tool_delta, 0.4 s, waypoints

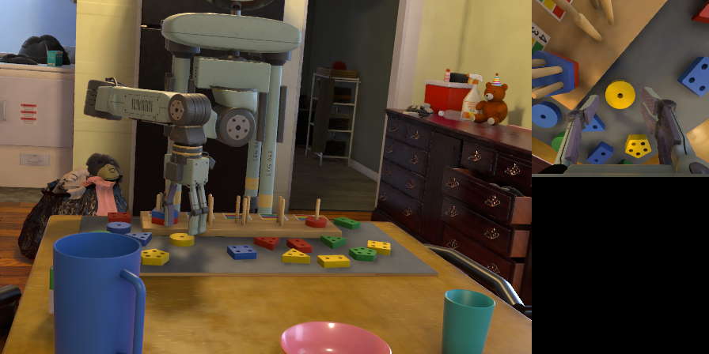R -147 397 1374, 0 100 0, 82 0 -57, 67. Base. Camera 451, 2 20 98, 100 -8 0

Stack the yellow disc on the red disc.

R500500516500500501500 B500500500
